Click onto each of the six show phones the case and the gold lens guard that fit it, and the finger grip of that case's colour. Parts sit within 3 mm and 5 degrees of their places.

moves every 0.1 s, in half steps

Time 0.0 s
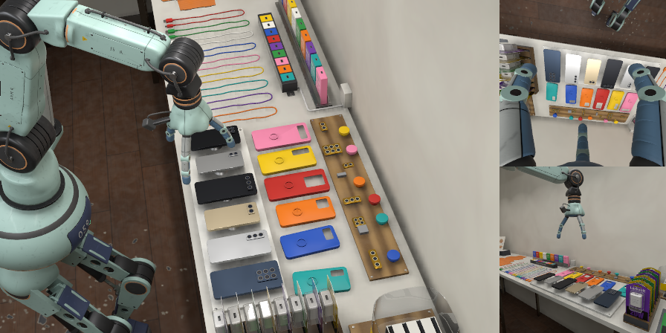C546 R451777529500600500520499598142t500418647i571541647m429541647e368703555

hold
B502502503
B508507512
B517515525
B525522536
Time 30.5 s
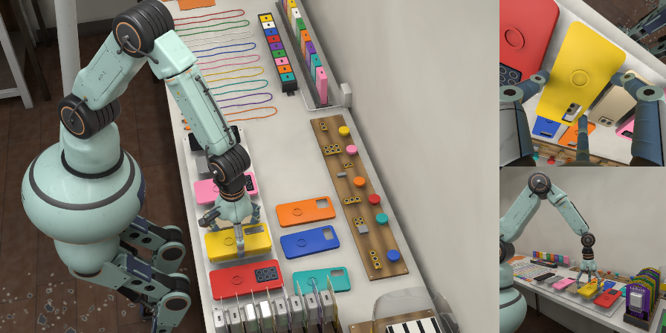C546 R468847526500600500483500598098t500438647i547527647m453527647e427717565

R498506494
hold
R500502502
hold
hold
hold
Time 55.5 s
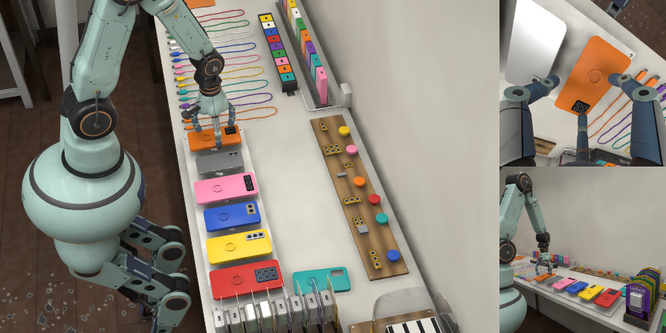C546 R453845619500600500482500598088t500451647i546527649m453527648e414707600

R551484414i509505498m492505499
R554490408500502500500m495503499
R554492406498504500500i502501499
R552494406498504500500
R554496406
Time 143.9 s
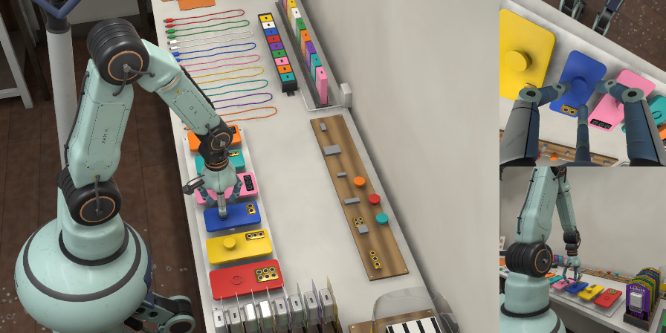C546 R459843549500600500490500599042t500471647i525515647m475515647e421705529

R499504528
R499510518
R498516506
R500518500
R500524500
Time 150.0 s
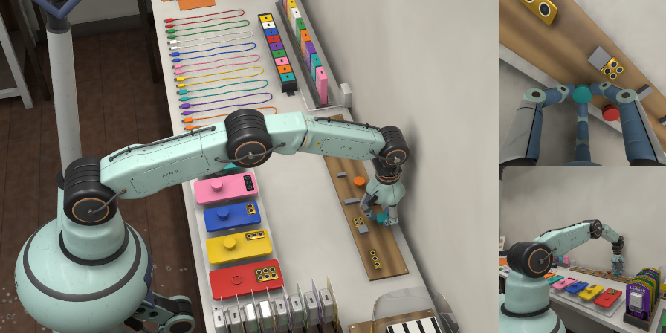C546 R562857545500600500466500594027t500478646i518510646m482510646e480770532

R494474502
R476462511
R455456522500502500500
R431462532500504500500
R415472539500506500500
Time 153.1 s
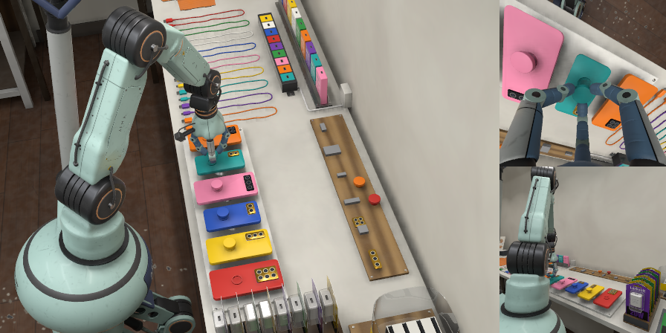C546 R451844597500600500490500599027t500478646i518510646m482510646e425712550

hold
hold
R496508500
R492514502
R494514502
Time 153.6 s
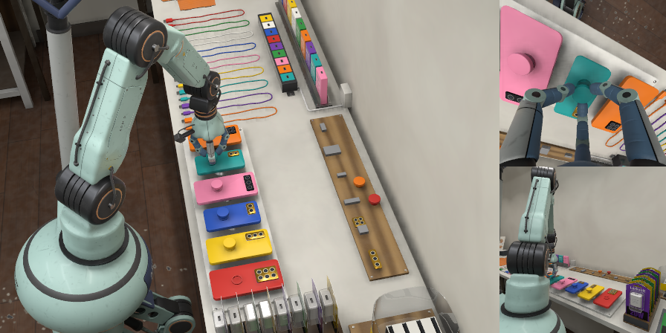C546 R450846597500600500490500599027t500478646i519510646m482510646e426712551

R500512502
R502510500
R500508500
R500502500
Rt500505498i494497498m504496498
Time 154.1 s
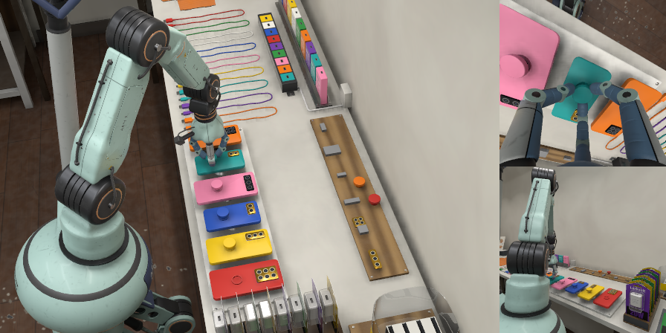C546 R450847597500600500490500599027t500478646i519510646m482510646e426713552

R500500500t500502499i498499499m501499499
Rt500499500i501500500m499501500
Rt500497500i503501500m498502500
Rt500495500i504502500m496502500
Rt500494500i505503500m495503500
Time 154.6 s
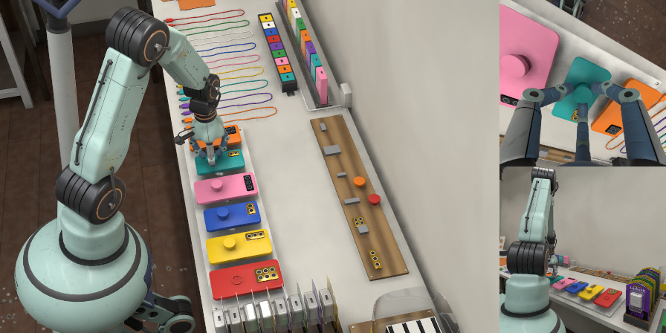C546 R450847597500600500490500599033t500475646i522511646m480512646e426713552

Rt500496500
hold
Ri500501500
R500494500m499501501
R500488500
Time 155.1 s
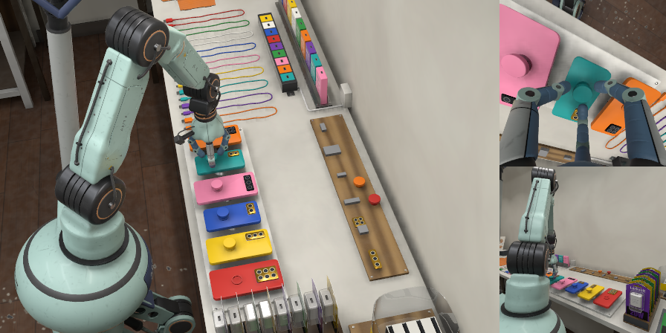C546 R450847597500600500490500599042t500471646i525514646m475514646e426713552

R500482500
R500480502
R498484514
R497494526
R497502530
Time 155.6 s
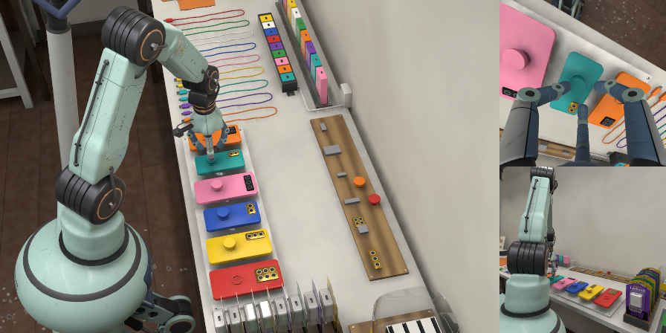C546 R450843601500600500490500599042t500471646i525514646m475515647e425712551

R497504530
R499510518
R500514506
R500518500
R500524500t500500501
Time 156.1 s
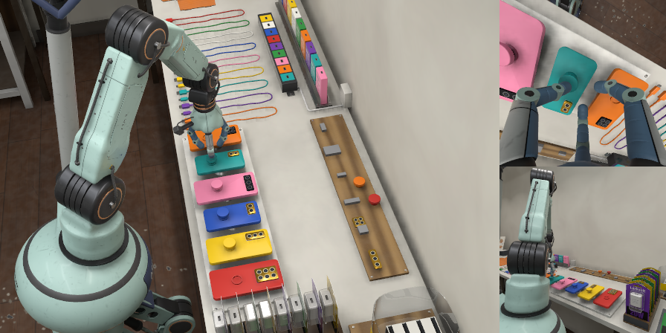C546 R450845603500600499490501599041t500472645i525514646m475515647e426714555

R500528502502500500500
R500530504t500498503
R500532504
Rt500497504
hold
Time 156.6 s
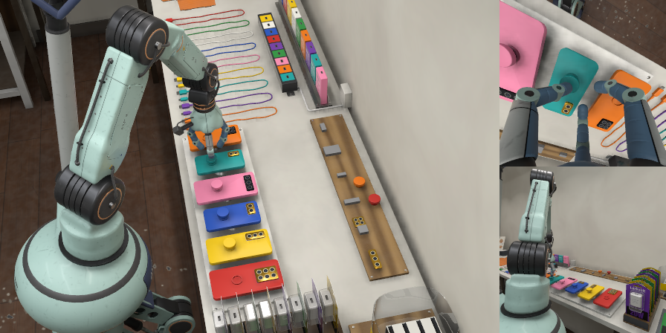C546 R450846603501600497490503599040t500473644i525514646m475515647e426715556

R500532506t500496505
Rt500495506
hold
R500530504t500492505i502502501m498501500
R502514504t500491505
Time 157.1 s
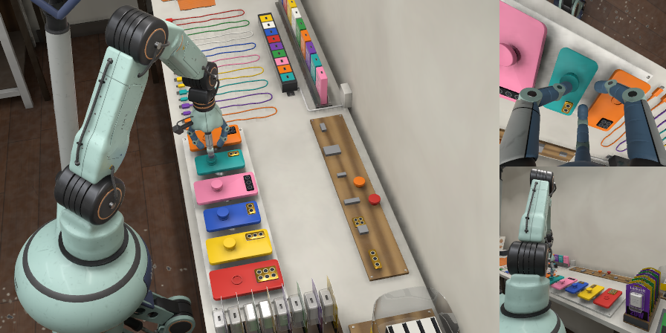C546 R449845603501600496490504599042t500473647i526515647m474515647e426715556

R506496500508498502500t500490504i502501500
R526478491508494502500
R549464478506490502500t500496501i499499500m501499500
R575468469504484500500t500504497
R595484463502480500500t500506497i499500500
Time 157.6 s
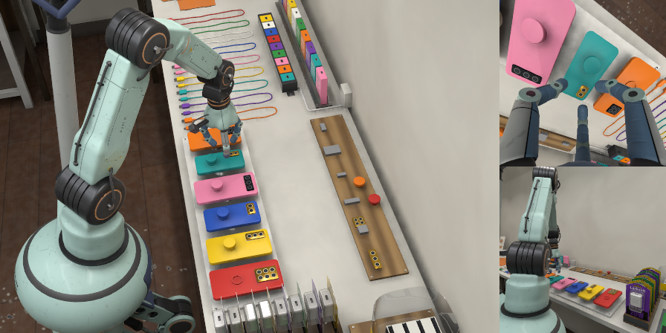C546 R462839599500600500480500598046t500467648i526515647m474515647e427712550

R603492462500478500500
R601496463500478500500t500502499
R601498461500478498500
R603500460500476498500
R601502461498476498500
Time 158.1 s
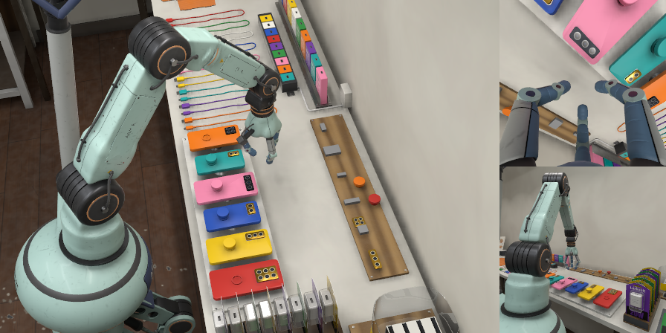C546 R491838588500600501460499592044t500470647i526515647m474515647e438717547

R603504460498478498500
R601506463500478498500
R603508460500478500500
R603510460500476500500
R601512463500476498500
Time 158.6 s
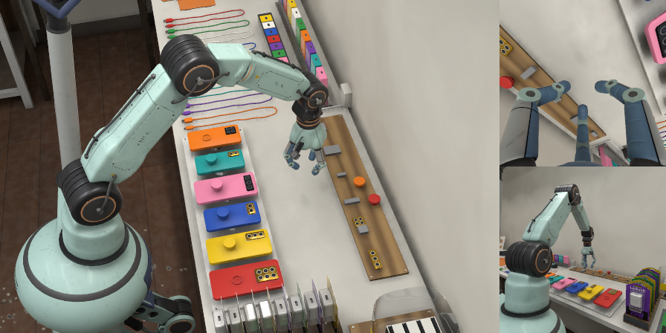C546 R519840577499600501441499581044t500470647i526515647m474515647e452728545

R601514461498478498500
R601516461498478498500
R601518463500478498500
R599520463500480498500t500501500i500499500m501500500
R597522463500484498500
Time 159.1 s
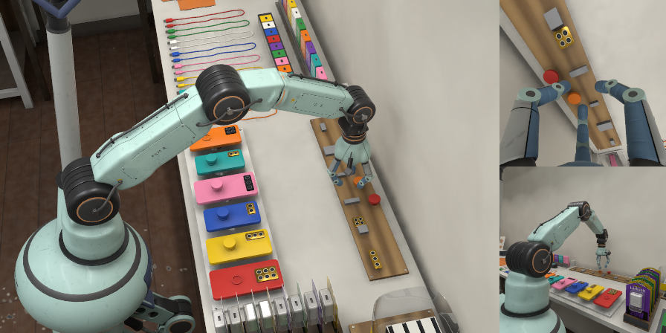C546 R546845566499600500426500567043t500470647i526515647m475515647e468746542

R589524467500490498500t500500499i501500500m500500499
R565524476t500499500m499500500
R540520487i500501500
R518512495
R506506498
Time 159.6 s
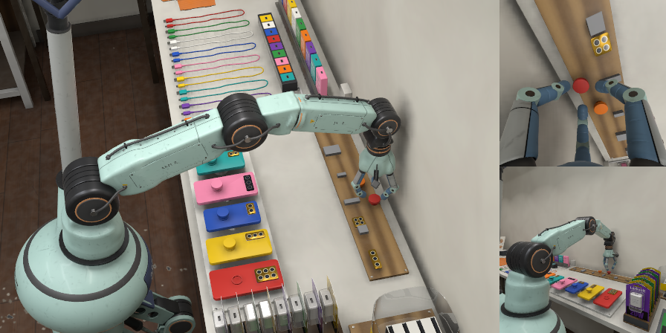C546 R559850561500600500424500565045t500470647i526515647m474515647e477765540

R502502500
hold
hold
hold
hold
R500514502500498500500
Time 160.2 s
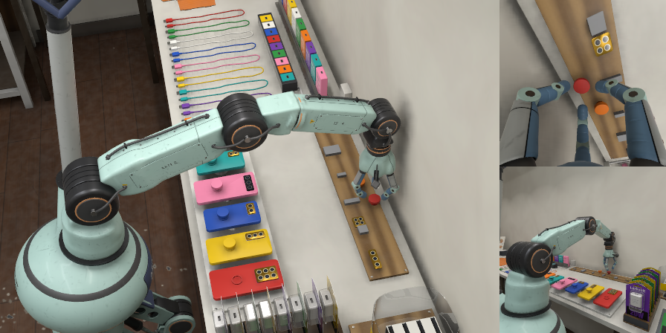C546 R559850561500600500424500565045t500470647i526515647m474515647e477765540

R502526504
R502530504
R500528502t500501500i500499500m501500500
R500522500t500504499i495497499m505497499
R500516500t500503500i497498500m503499500
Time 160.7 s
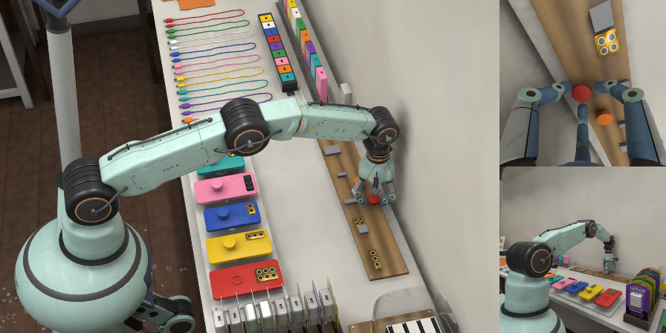C546 R559857562500600500423500564040t500472646i524514646m476514646e478769541

Rt500504499i496498499m504498499
R500502500t500499500i501500500m501500500
Rt500505500i496498500m505497500
Ri497499500m502499500
Rt500504499i495497498m505497498
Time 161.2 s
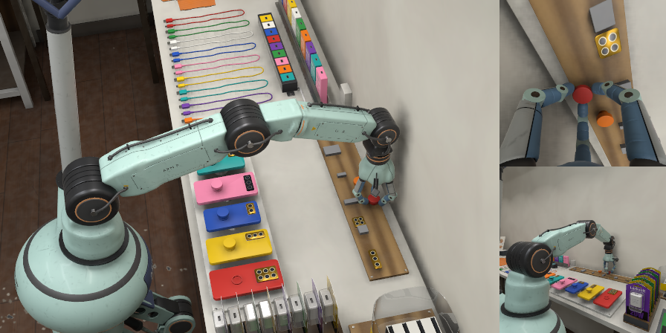C546 R559858562500600500423500564030t500477646i520512646m480512646e478770541

Rt500504500i497498500m504498500
Rt500499501i500500501m499500501
Rt500502499i498499499m502498499
Rt500506497i493496497m507495496
Rt500507497i492496496m508495496
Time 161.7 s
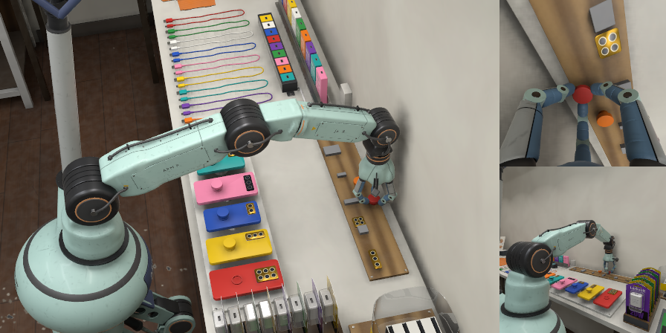C546 R559858562500600500423500564027t500478646i519511646m482511646e478770541

R500498500t500507498i492496497m508495497
R498486498i493496497
R494474494
R477462485500504500500
R459454471500510500500
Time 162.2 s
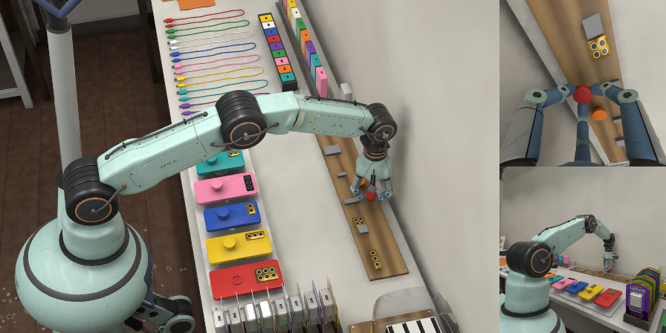C546 R556852559501600500425500566027t500479646i518511645m482511646e476763540

R438460456500514502500
R422470443500518502500
R416478439500520500500
R416482439500520502500
R416484439500520502500
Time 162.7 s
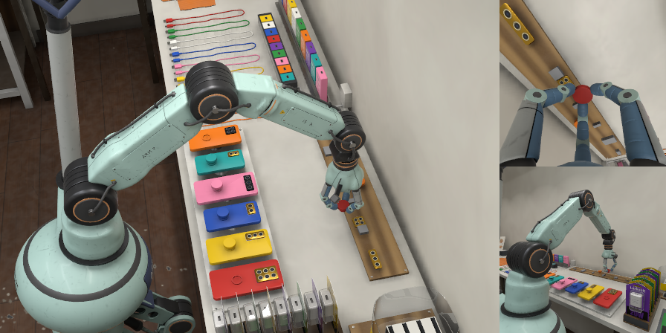C546 R534844544501600500438500578027t500479646i518511645m482511646e463736532

R414486439500522502500
R414488439500522502500
R416488439498520502500
R416490441498520502500
R416494439500520502500
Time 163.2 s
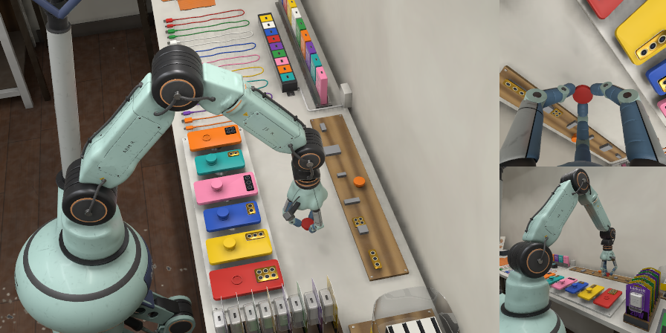C546 R511841527501600500455500589027t500479646i518511645m482511646e448719524

R416496439500520502500
R416496439500520502500i494495497m509496496
R416498439498520502500
R416500439498520502500
R416502439500520502500
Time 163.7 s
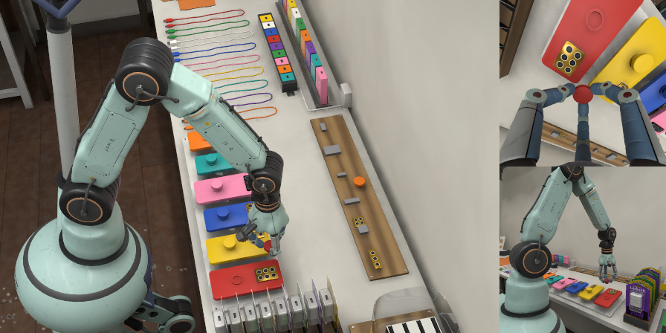C546 R488840510500600500473500596027t500479646i519510646m483511646e434710518

R416504441500520502500
R418508443500516500500
R428512448498508500500i492497497m507495496
R449514462498504502500
R469514477
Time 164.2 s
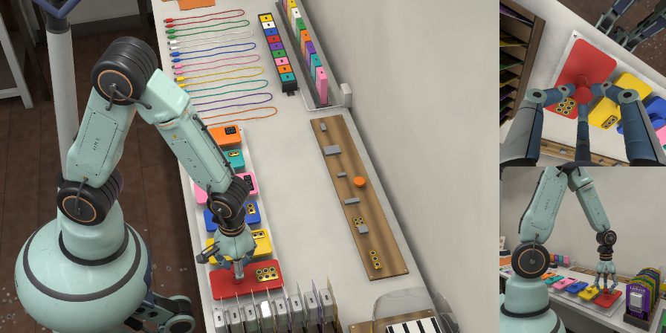C546 R469843497500600501483500599027t500479646i519511646m482511646e426706515

R486510488
R496506496
hold
hold
hold
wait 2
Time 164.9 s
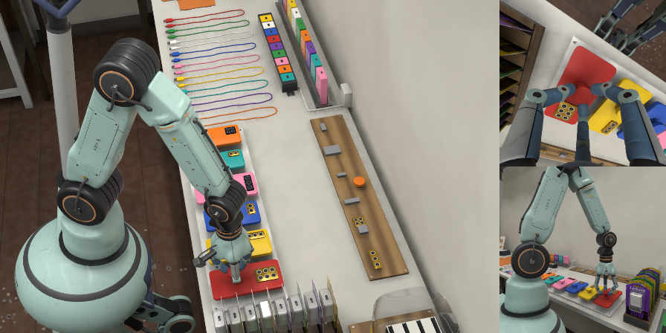C546 R468844496500600500483500599027t500479646i519511646m482511646e427706514

R506506498
R510512498
R508514498
R504512498
R500508500
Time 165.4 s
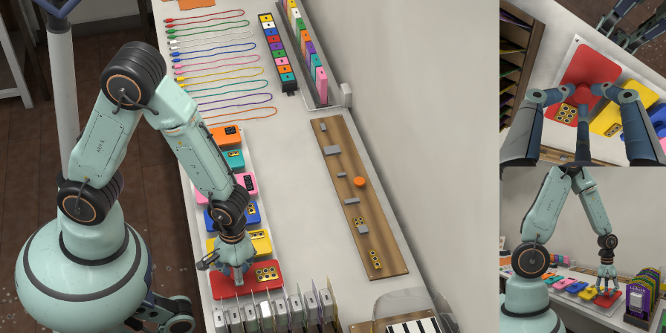C546 R469847496500600500483500599027t500479646i519511646m482511646e430708513

R500506500
hold
R500498500t500505498i495496498m506496498
Rt500501499i498499499m502499499
Rt500499500i501501500m499500500
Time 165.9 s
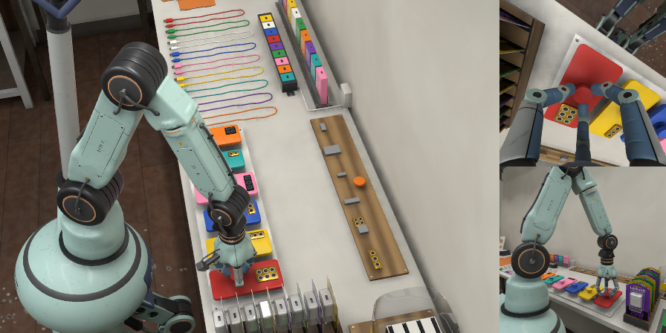C546 R469847496500600500483500599028t500478646i519511646m482511646e430708513

Rt500497500i503502500m497502500
Rt500495500i504502500m496502500
Rt500494500i505503500m495503500
Ri503501500
hold
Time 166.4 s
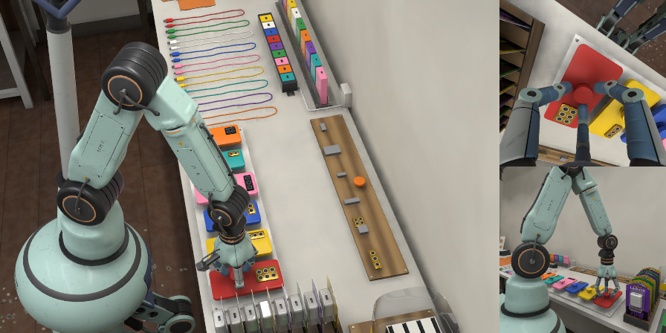C546 R469847496500600500483500599040t500472646i524514646m476514646e430708513

Ri501500500
R500496500i501500501
R500490500
R500482500
R500478502
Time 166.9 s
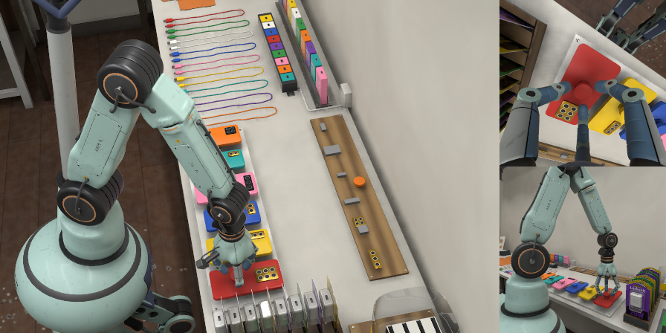C546 R469844496500600500483500599042t500471646i525514647m475515646e428707513

R496484514
R495494526
R495500532
R495504530
R497510518
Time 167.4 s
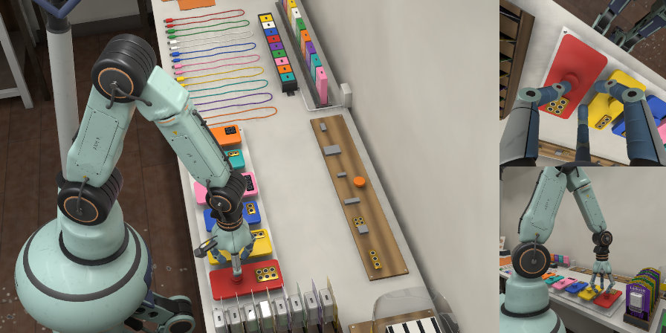C546 R468843503500600500483500599042t500471646i525514647m475515646e425706516

R498516506
R500520502
R500524502
R500528502t500498502
R500530504
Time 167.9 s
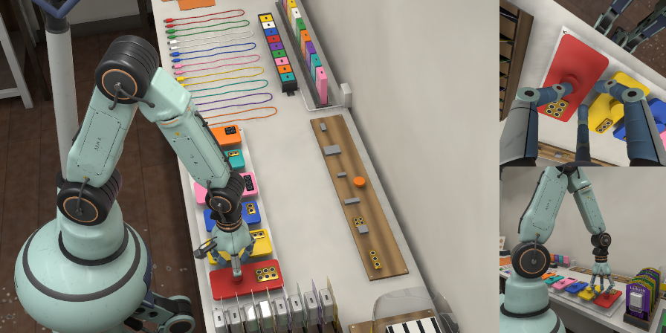C546 R468845502501600498483503599040t500474643i525514647m475515646e427706516

R500530506t500496504
R500530506t500495505
Rt500494506
Rt500493506
Rt500492507
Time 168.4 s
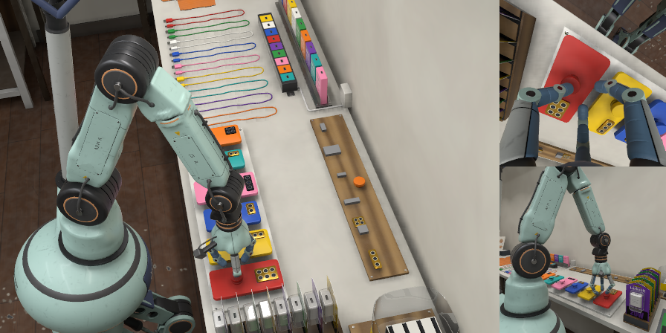C546 R468845502501600496483504599039t500475644i525514647m475515646e427706516

Rt500490507
R500528508t500487507i502501500m498501501
R500514508t500485506
R506496508t500484506
R524478505t500485504m499500500
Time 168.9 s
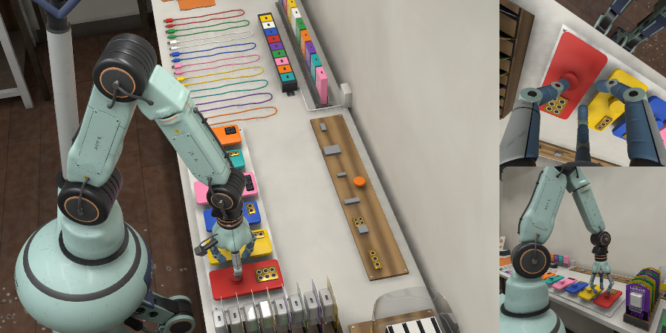C546 R469843503500600498483502599050t500463650i527515647m474516647e426706517

R546466502t500501500i495498500m504497500
R572472506t500516495i494497498m505496498
R594488509t500512497i496498500m503498500
R604498508t500506498
R604502506
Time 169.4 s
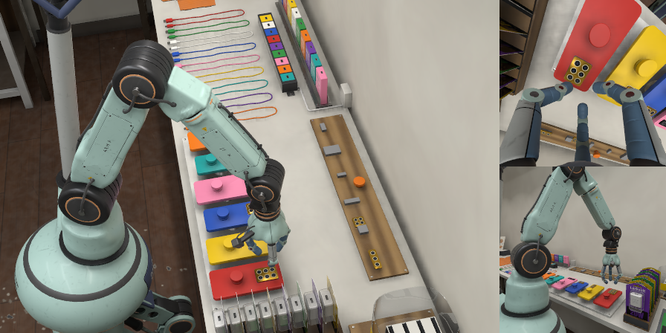C546 R492839505499600500483500599036t500474647i522513647m477513647e434710516

R604504508500500498500
R604506508
R604510508
R604514508
R604516506
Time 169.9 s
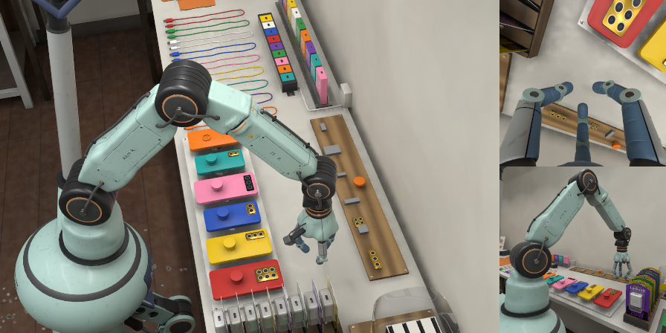C546 R521842507499600500483500599036t500474647i522513647m477513647e452722516

R604518506t500497500i503501500m498501500
R602520509
R600524509
R594528507i501501500m499501500
R584528505t500502499i498500499m502499499
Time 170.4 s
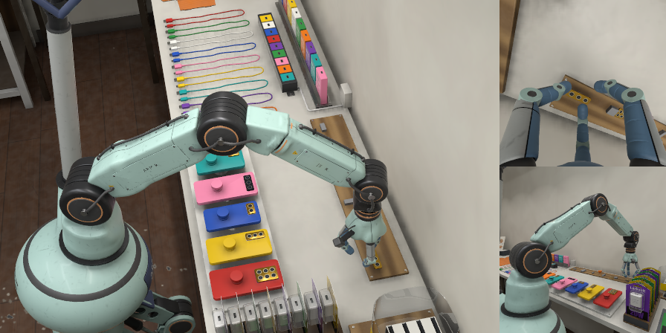C546 R548848509499600500483500598041t500472647i525514647m475514647e469743515

R562526504t500506498i493496498m507496498
R536520503t500502500i498499500m502499500
R518512501t500506498i493495497m508496497
R506508500t500499501i501501501m498501501
Ri502501501m498501501
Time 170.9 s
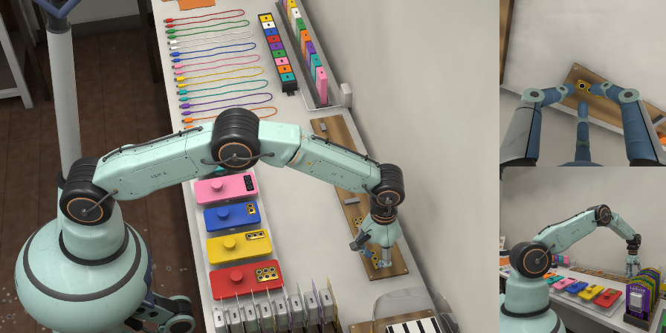C546 R555852509500600500483500598030t500476646i520511645m480511646e475754515

hold
hold
hold
hold
R500510500
R502522502498502500500
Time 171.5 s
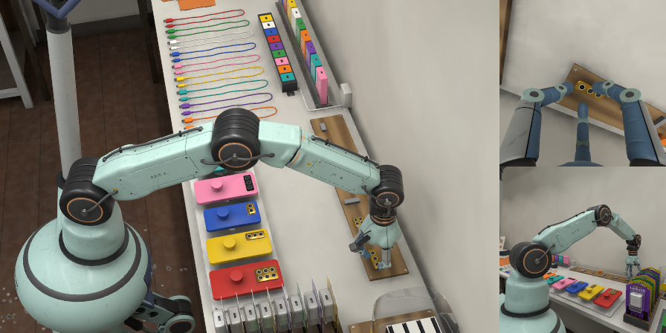C546 R555854509500600500483500599035t500475647i522513646m478513646e475754515

R502528502
R500528500t500506500i495497500m505497500
R500522498t500512500i490494500m510494500
R500514500t500512500i490494500m510494500
R500508500t500503499i497498499m503498499
